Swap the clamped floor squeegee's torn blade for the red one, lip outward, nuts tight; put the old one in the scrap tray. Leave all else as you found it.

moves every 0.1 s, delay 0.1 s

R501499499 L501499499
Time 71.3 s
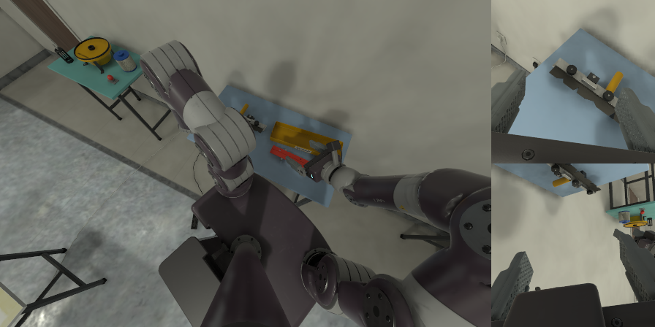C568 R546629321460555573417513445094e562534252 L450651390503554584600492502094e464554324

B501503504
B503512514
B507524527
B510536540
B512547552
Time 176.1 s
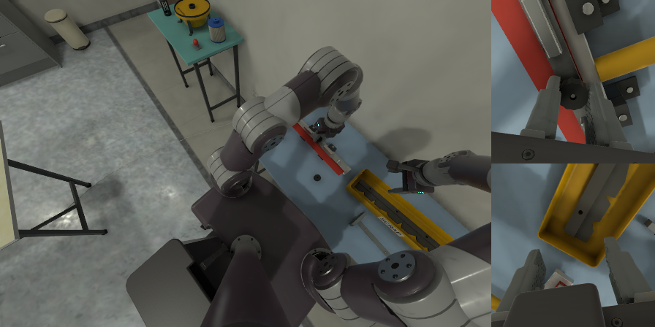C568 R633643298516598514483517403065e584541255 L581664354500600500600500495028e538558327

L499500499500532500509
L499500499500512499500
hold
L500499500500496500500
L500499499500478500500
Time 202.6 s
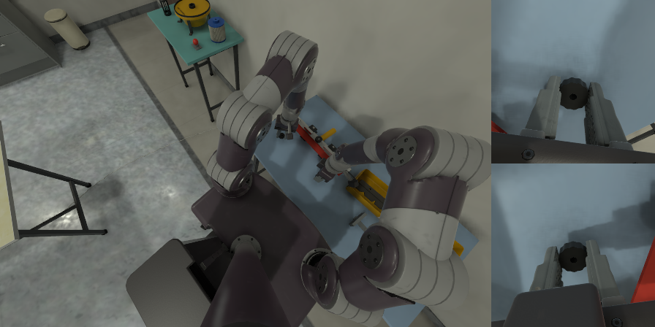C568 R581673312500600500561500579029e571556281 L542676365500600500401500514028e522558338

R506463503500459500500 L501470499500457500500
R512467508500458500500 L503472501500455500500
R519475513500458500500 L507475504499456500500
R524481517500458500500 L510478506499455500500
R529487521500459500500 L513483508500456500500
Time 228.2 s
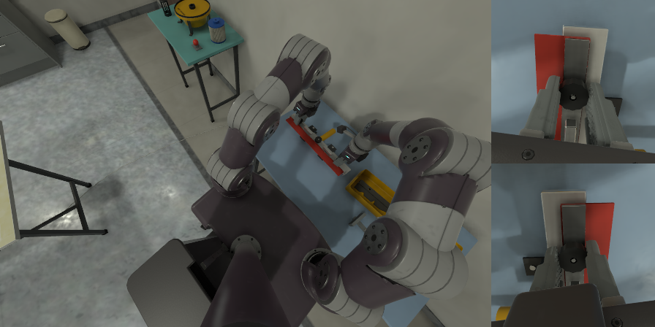C568 R601664327500600500425500434028e579559282 L562666380500600500591500542029e529561341

R499499498500532500500 L500499499500531500500
R499499498499531500500 L500499499500531500500
R499499498499520500500 L500499499500521499500
R499499498500508500500
hold
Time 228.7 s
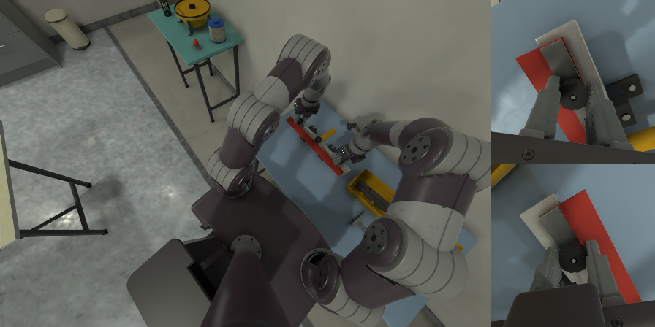C568 R601664327500600500404500474029e579559282 L562666380500600500600500499029e528561341

hold
R499500498500501500514 L500499499500501500513
hold
hold
hold
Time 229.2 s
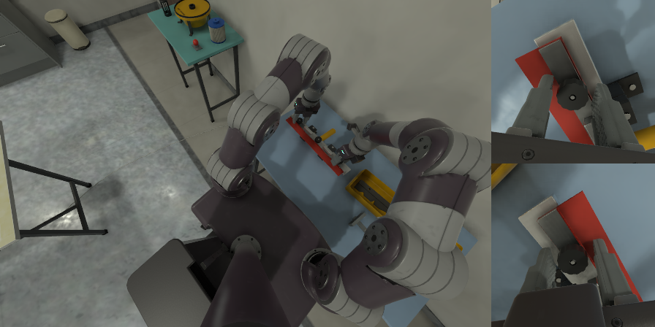C568 R601665326500600500403500475043e579559282 L562666380500600500600500498042e528561341

R500493499 L499493499
R500482499 L499482498
R500470500502497499528 L500470499502496498528
R500461501505493497500 L501461500505488496500
R504456496508490494500 L498455505508480494500
R510455489509489492500 L493454513509476492500
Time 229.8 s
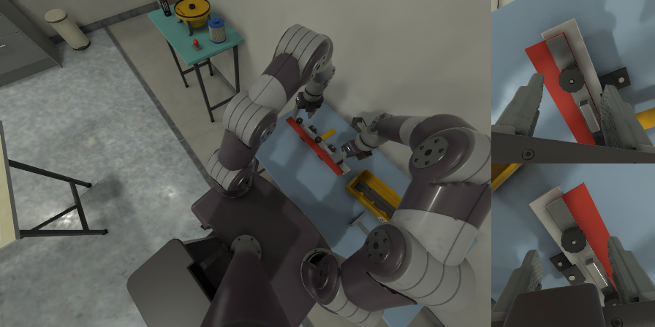C568 R601653327502600504405503470071e576552276 L562654380503600503600497506070e524553336

R516459482509488491500 L487459522509476490500
R521468475508489492500 L482469529507478490500
R521477475507491493500 L482477529505481491500
R516485481505494495500 L487484522504487494500
R510491487502496497500 L492490513503492496500
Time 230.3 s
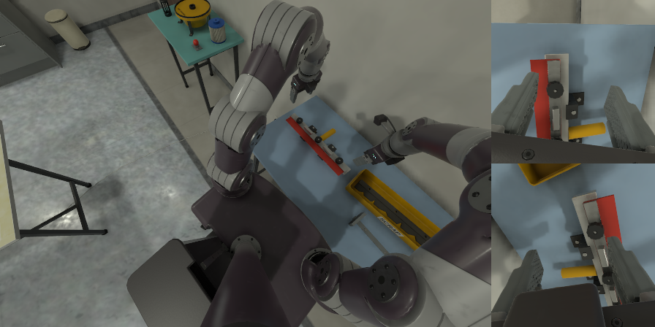C568 R610634318514597522414523454071e572538258 L556635392515597521587477544070e513543332

R504496494 L496496505
R501498498500500499500
hold
hold
hold
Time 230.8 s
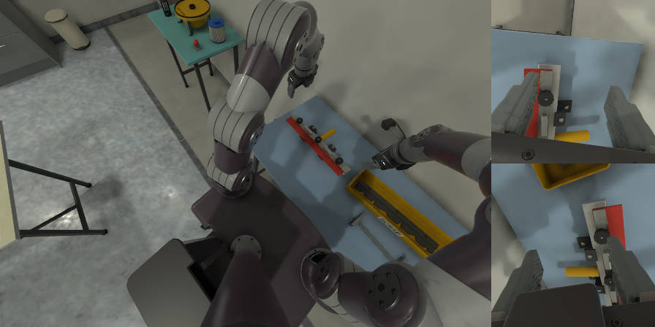C568 R613632314517595525417527452071e571536254 L553633396516596525582473550070e511542331

hold
hold
hold
hold
hold
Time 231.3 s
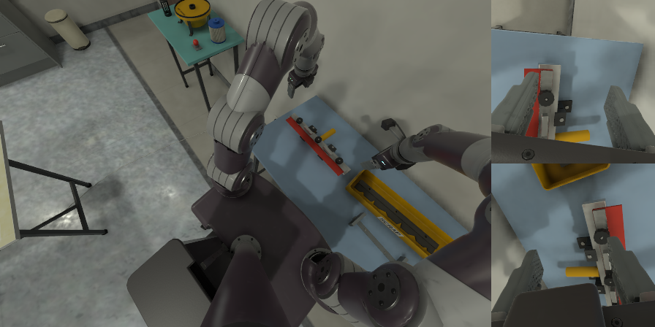C568 R613632314517596525417527452071e571536254 L554633396516596525582473550070e511542331

hold
hold
hold
hold
hold
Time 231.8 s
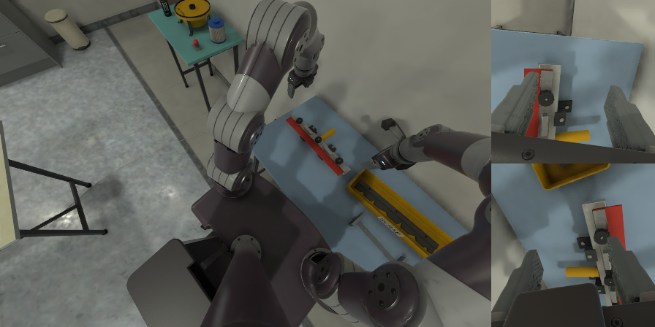C568 R613632314517596525416527452071e571536254 L554633396516596525582473550070e511542331

done
